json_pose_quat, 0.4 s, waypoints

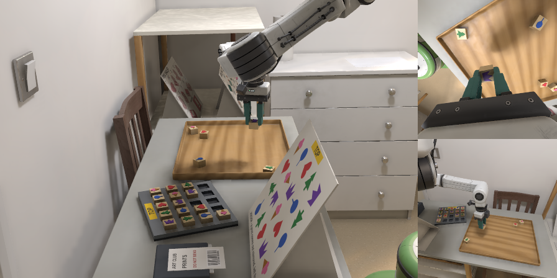R 589 -130 149, -2 -6 -100, 97 -23 -1, 29. Base. Camera 611 1366 660, 8 -93 -36, -100 -7 -3
{"arm": {"position": [0.589, -0.130, 0.149], "rotation": [0.016, 0.783, 0.621, -0.027], "gripper": 0.029}, "base": [0.000, 0.000, 0.000]}

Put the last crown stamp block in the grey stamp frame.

{"arm": {"position": [0.631, 0.006, 0.164], "rotation": [0.018, 0.717, 0.696, -0.050], "gripper": 0.000}}
